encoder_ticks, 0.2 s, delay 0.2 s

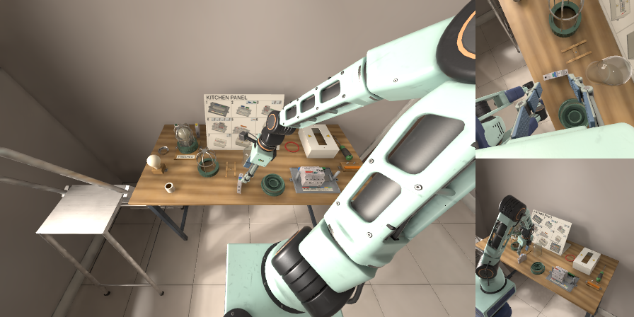R joints 52 24 61 133 -6 29 -70, 383 97 134, 6 31 -95, 99 -16 1, 67. Torso joints 415. Base. Head 0 50. Camera -4 135 686, 64 0 -77, 0 -100 0
2645,2323,2741,3565,1976,2380,1249,67,415,0,0,2048,2047,2620

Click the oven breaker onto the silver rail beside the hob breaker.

2576,2348,2688,3563,1947,2346,1284,64,414,0,0,2048,2048,2620
